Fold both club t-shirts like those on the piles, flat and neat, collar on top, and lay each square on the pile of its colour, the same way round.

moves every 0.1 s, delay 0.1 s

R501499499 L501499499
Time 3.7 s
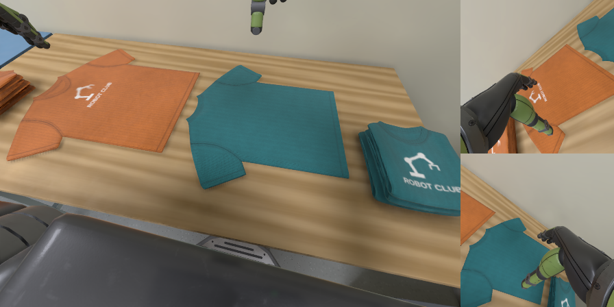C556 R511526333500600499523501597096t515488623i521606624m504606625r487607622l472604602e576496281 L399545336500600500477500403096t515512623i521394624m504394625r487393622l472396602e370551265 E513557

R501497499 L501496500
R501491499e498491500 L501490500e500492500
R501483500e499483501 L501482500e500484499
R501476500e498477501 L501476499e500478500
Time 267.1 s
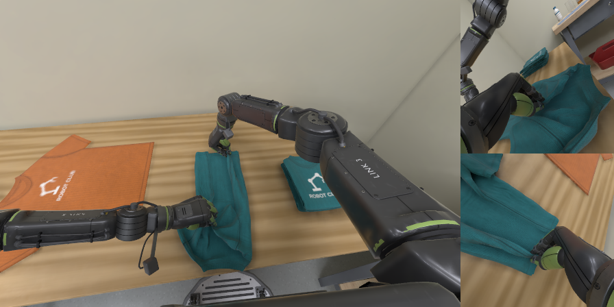C549 R494639368541591501409541499000t515538625i522551626m504550627r487547622l472549609e546566318 L485638300540591515415543468000t515461625i523451625m503453626r487453622l472451609e379574268 E495550

hold
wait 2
R502499499 L502499499
R503499499
hold
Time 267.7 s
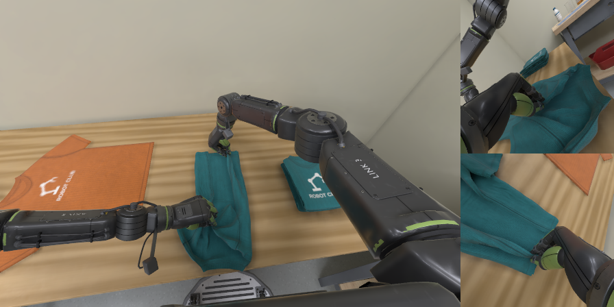C549 R494639368541591501409541499000t515538625i522551626m504550627r487547622l472549609e546566318 L485638300540590515415543468000t515461625i523451625m503453626r487453622l472451609e379574268 E495550

hold
hold
R499500498500500504500t502522491i498489495m500494496r500502500l500502500 L501499500499500503500t502480492i497510496m501504497r500498500l500498500
R497501498500500508500t501509496i499500499m500503498r500508500l499506500 L499500500498501506500t501494497i498497500m500492500r499489501l499493501
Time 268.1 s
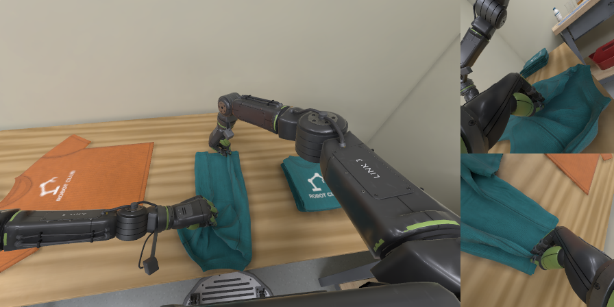C549 R494639368541591501409541499000t515538625i522551626m504550627r487547622l472549609e546566318 L485638300540590515415543468000t515461625i523451625m503453626r487453622l472451609e379574268 E495550

R496501499500500511500t501495499i500511501m500515501r500518502l499518501e511505500 L498500500498501507500t500510499i499485501m500482500r499477502l499481501
R495501499500500513500t501490499i500513500m500512500r499519502l500516500e514504499 L497501500497501508500t501515500i500481501m500479500r500483500l500479500
R494501498500500514500t501487500i500514500m500513500r500512500 L496500499497501508500t501518500i499480499m501484500r501491499l501487499
R494500497500500514500t500492500i500506499m500505499r501504498l501505499 L495500499497502509500t500510500i500488499r501495498l501494499
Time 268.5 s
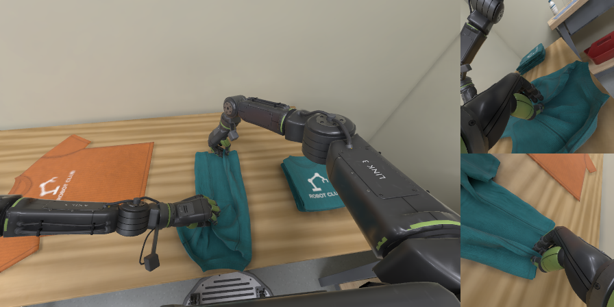C549 R491640368526596500404526499009t515536624i521560626m504561627r487562623l471563610e552568318 L483639300531594511411533468014t515468624i521441626m503438626r487435623l471435610e381567275 E495550

R493500497500500514500 L495500499497502509500t500503500i500496499l501497499
R492500498500500513500 L494500500497502509500r500496500l500497500
R492500498500500512500i500499500 L494500499498502508500
R493499498500500511500 L494500499498502507500
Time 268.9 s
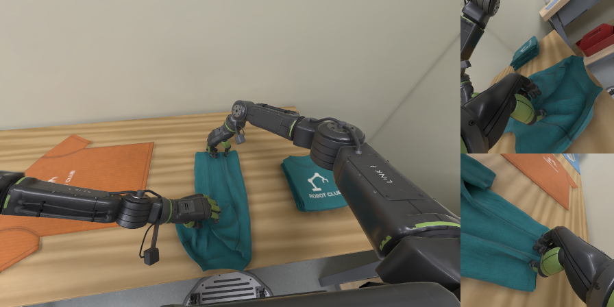C549 R487641367507600500400507499023t515528624i521566625m504566626r488566621l472568609e557572317 L480639300519598506407520469033t515477625i521429625m504430626r488430621l473428609e385557283 E495550

R496496498t500501500 L496497499
R498491498500501502500 L498492500499501502500
R499483499500503501500 L498486499500501502500
R500477499500504502500 L496482500500501502500
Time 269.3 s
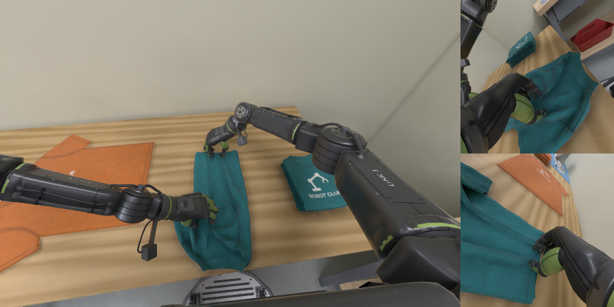C549 R484639367497600500400497499022t515528624i521565625m504566626r488566621l472568609e559575316 L478638300513599504406514470032t515477625i521430625m504430626r487429622l472427609e388550286 E495550

R501474499500506502500 L494485501499501502500
R503474499501508501500 L492490501499502503500
R506476499501510501500e519483501 L489495503
R509477499500510501500e519483500 L487497505499501502500
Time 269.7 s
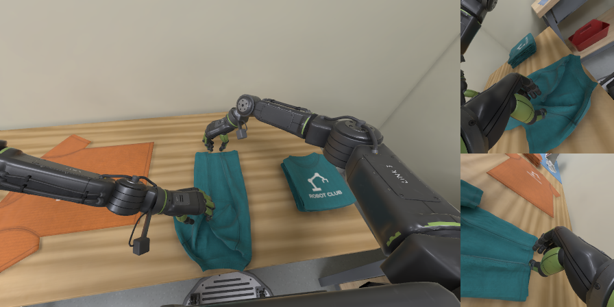C549 R484629367495600501400495508022t515529624i521565625m504566626r488566621l472568609e566570317 L475632301510599503405511472032t515477625i521430625m504430626r487429622l472427609e389539286 E495550

R511481499500509501500e518487499 L486499505499501502500e499488497
R511485499500507501500e515490498 L487499505500502502500e494497493
R512487500500507501500 L488499505e492500492
R512488500500506501500 L488499505500501501500e494500493
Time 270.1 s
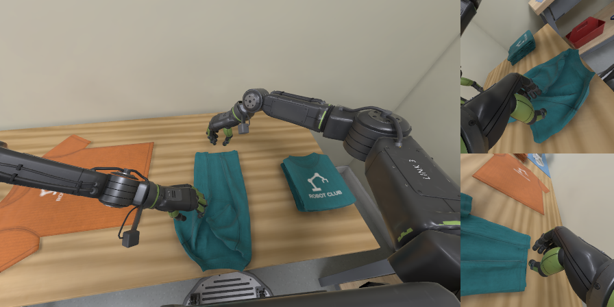C549 R488621367493600502403493521022t515529624i521565625m504566626r488566621l472568609e574563316 L469632303508600502404508474032t515477625i521430625m504430626r487429622l472427609e388535284 E495550

R514490500500506501500 L487499505e493500492
R515491499500506500500 L487499506500501501500
R516490499500506500500 L487499505500502501500e488507488
R518491500500507501500 L485499506e482519481
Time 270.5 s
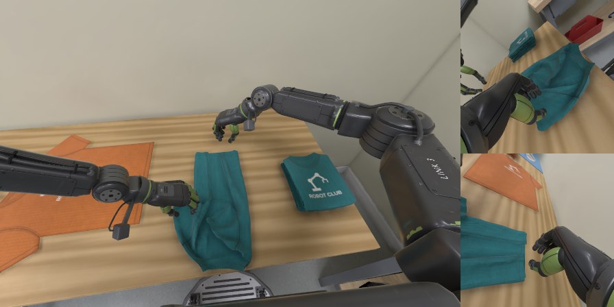C549 R494617368493600502405492531022t515529624i521565625m504566626r488566621l472568609e580560315 L463631306507600502404507474032t515477625i521430625m504430626r487429622l472427609e384536280 E495550

R520492500500508501500 L483499508500501501500e480523478
R517494499501506500500 L485499506500501501500e486518483
R510496499501503500500 L490499503e493511490
R506499499 Le497508495
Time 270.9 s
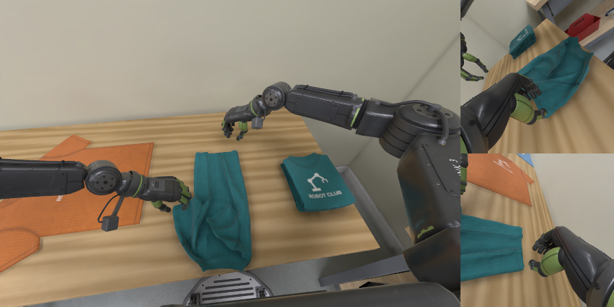C549 R502614368492600504409491540022t515529624i521565625m504566626r488566621l472568609e587557312 L456632309506600502403506476032t515477625i521430625m504430626r487429622l472427609e377543272 E495550

L500499500
hold
hold
hold
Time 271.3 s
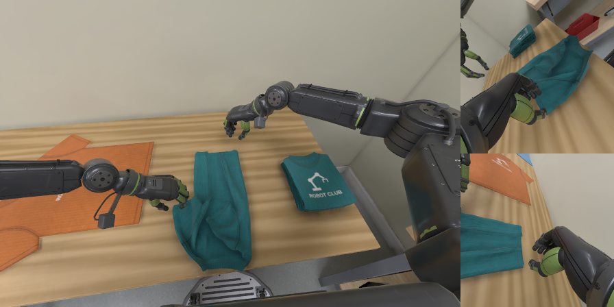C549 R503614368492600504409491541022t515529624i521565625m504566626r488566621l472568609e589557312 L455631310506600502403506476032t515477625i521430625m504430626r487429622l472427609e376544270 E495550

R500499499
hold
R500499499
hold
R500499499
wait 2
L500500499
L499503499500499500500
L498507498500497500500e499506499
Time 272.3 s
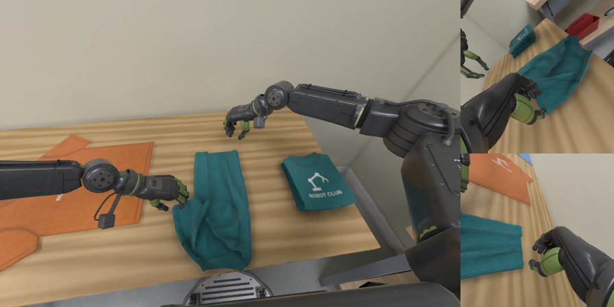C549 R503614368492600504409491541022t515529624i521565625m504566626r488566621l472568609e588557312 L455631310506600502403506476032t515477625i521430625m504430626r487429622l472427609e376544270 E495550

L498510498500495500500e498509498
L498512498500495500500e499511499
L499513498500495500500e499510500
L500513498500496500500e500510501
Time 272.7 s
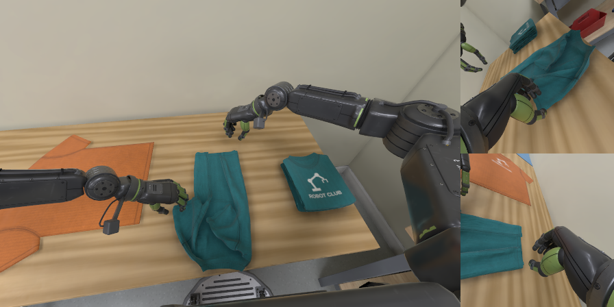C549 R503614368492600504409491541022t515529624i521565625m504566626r488566621l472568609e588557312 L454637309505600501405506470032t515477625i521430625m504430626r487429622l472427609e376548269 E495550

Re500502500 L501513499500497500500e501511502
L502511499e502512502
L502507499e501509501
L502503499e501505501
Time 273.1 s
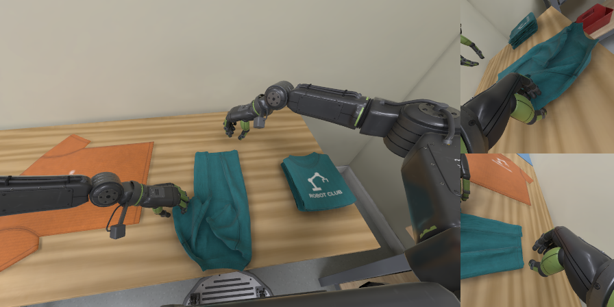C549 R503614368492600504409491541022t515529624i521565625m504566626r488566621l472568609e588557312 L454642309506600501406506467032t515477625i521430625m504430626r487429622l472427609e376552270 E495550

L501502499e501504501
hold
hold
Lt499497499m500502499r500501500l500501500
L502500499t500494500i500504500m500506500r500505500l500505500
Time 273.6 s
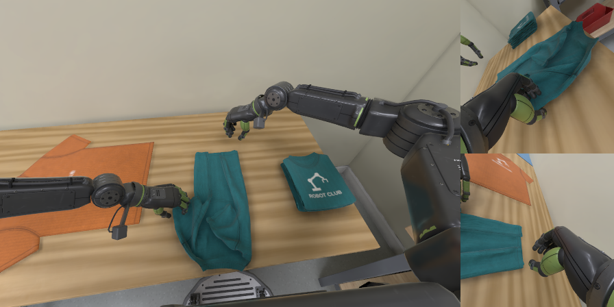C549 R503614368492600504409491541022t515529624i521565625m504566626r488566621l472568609e588557312 L454643309505600502406505467033t515477625i521430625m504430626r487429622l472427609e376554270 E495550

Le500505499
L503499500i500504500m500505500r500505500l500505500
L503500500t500495500i500504500m500506500r500505500l500506500e500507499
L503500500t500495500i500504500m500506500r500505500l500506500
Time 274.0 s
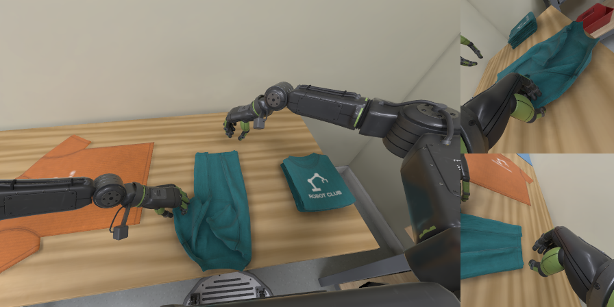C549 R503614368492600504409491541022t515529624i521565625m504566626r488566621l472568609e588557312 L454643309505600501406505467023t515472625i521433625m504435626r487434622l472432610e376555269 E495550

L502499499i500504500m500505500r500505500l500506500
L503500500t500494499i500505500m500506499r500505500l500506500
L503499500t500494500i500505500m500506500r500505500l500506500
L503499500i500505500r500505500l501506500
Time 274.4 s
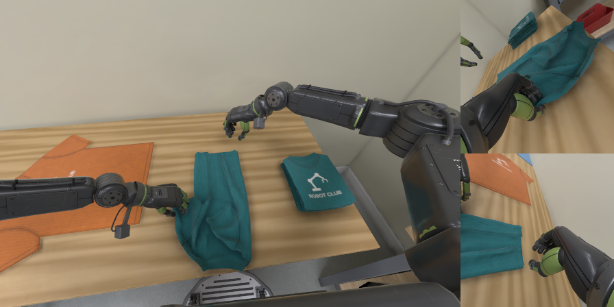C549 R503614368492600504409491541022t515529624i521565625m504566626r488566621l472568609e588557312 L455643310505600501406506467013t515468625i521438625m504442625r487440622l472439610e376556270 E495550

L503499500t500496500i500505500m500505500r500505500l501506500
L503499499t500495500i500505500m500505500r500505500l500506500
L503499499t500494500i500505500m500505500r500505500l500506500
Lt500494500i500506500m500506500r500506500
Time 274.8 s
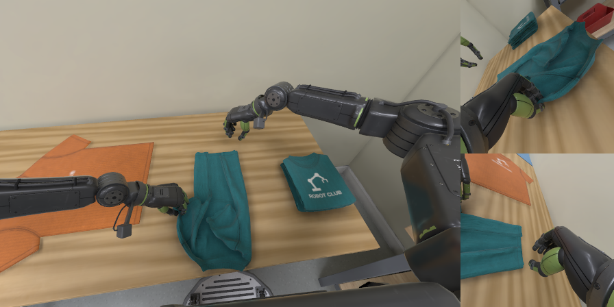C549 R503614368492600504409491541022t515529624i521565625m504566626r488566621l472568609e588557312 L456643310505600502406506467002t515463625i521444626m504448626r487446622l472447610e376557270 E495550

Lt500493499i500506499r500505500
Lt500496498i499508498m500502499
L500500499t500486496m500504498
L501498499500499501500t501478492i498510496m500506496
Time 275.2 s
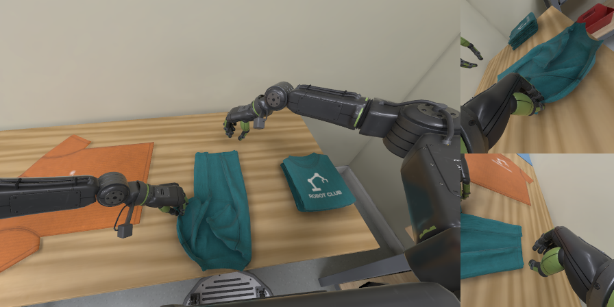C549 R503614368492600504409491541022t515529624i521565625m504566626r488566621l472568609e588557312 L457643310506600502406506467000t515464626i522447626m504450627r487452622l472451610e376557271 E495550

L502494499500499503500t502472490i499512495m500508496
L504489499499499504500
L505486498498499504500
L505486498498498504500
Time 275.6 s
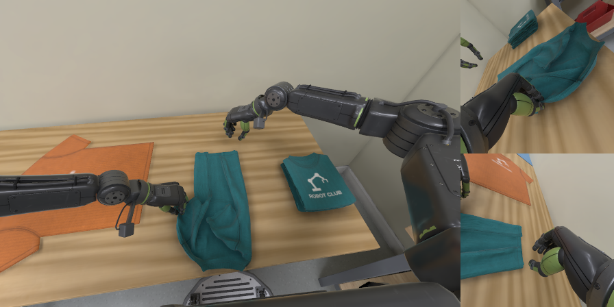C549 R503614368492600504409491541022t515529624i521565625m504566626r488566621l472568609e588557312 L457641310502600501406502466000t515462626i522448626m503450627r487453622l472451610e377555271 E495550

L505486499499498504500t501475490
L504488499499499504500
L503491499
L502495499500500501500i497514494
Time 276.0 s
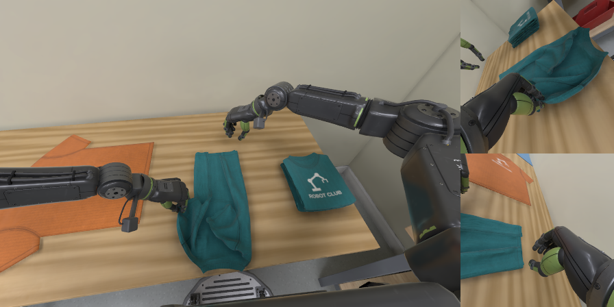C549 R503614368492600504409491541022t515529624i521565625m504566626r488566621l472568609e588557312 L459635310496600499407496463000t516460625i523447627m503452626r487453622l472451610e378553273 E495550

hold
L501499499
hold
hold
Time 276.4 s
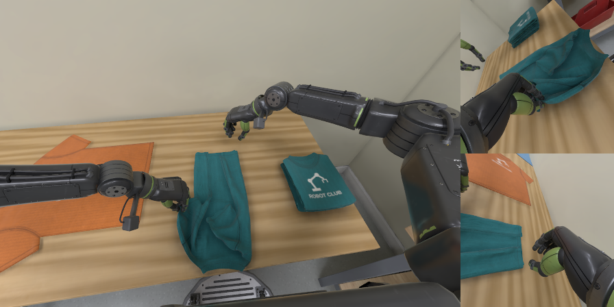C549 R503614368492600504409491541022t515529624i521565625m504566626r488566621l472568609e588557312 L459634310496600498407495463000t516459625i523446627m503452626r487453622l472451610e378552273 E495550

L502497498500500501500
L505493498499501502500
L510487497499502503500
L515482496499503504500e511487515
L520480495499505505500
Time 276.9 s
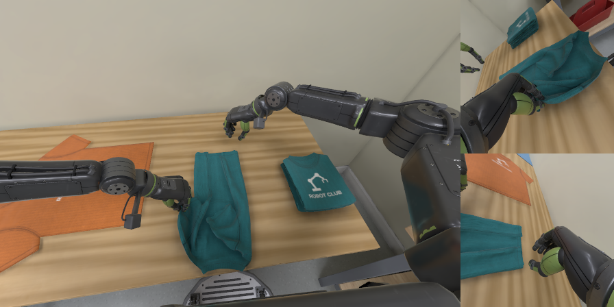C549 R503614368492600504409491541022t515529624i521565625m504566626r488566621l472568609e588557312 L461632309493600497407493465000t516459625i523446626m503452626r487453622l472451610e379551275 E495550

L524481495498505506500
L527486494498505506500
L528493493498506506500
L530498494498506506500
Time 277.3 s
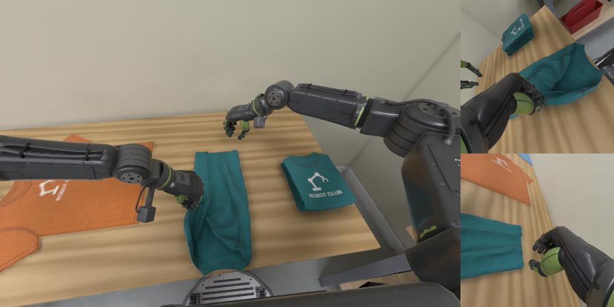C549 R503613368492600504409491541022t515529624i521565625m504566626r488566621l472568609e588556312 L470624307485599496405484472000t516459625i523446626m503452626r487453622l472451610e387544285 E495550

L532502493498506507500
L532505493499506507500e542497529
L530507493499506507500
L527512493499506506500
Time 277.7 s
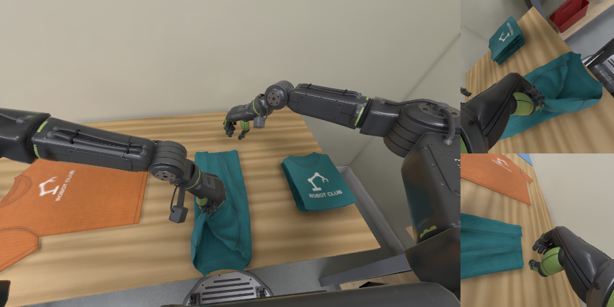C549 R503614368492600504409491541022t515529624i521565625m504566626r488566621l472568609e588557312 L483625305474597495405474481000t516459625i523446626m503452626r487453622l472451610e403543298 E495550

L523516492499505505500
L518517494500504504500
L514517495500503504500
L509513496500502502500
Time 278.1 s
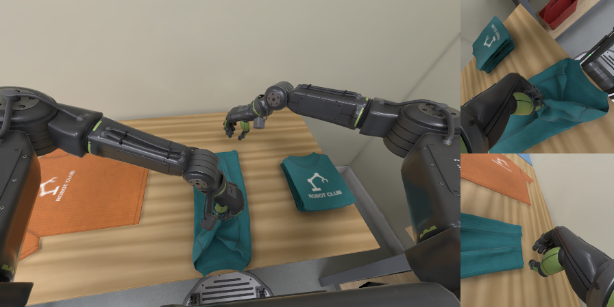C549 R502614368492600504409491541022t515529624i521565625m504566626r488566621l472568609e588557312 L493631303466594496407465489000t516459625i523446626m503452626r487453622l472451610e419547305 E495550

L505508497500502501500
hold
L500500499
hold
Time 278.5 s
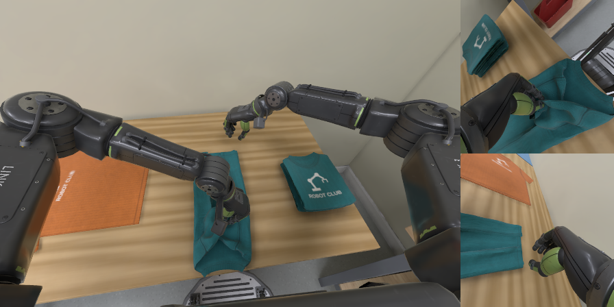C549 R502614368492600504409491541022t515529624i521565625m504566626r488566621l472568609e588557312 L496635302463593496408463491000t516459625i523446626m503452626r487453622l472451610e424549307 E495550

hold
hold
L499499499
L498499499
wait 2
L499499499
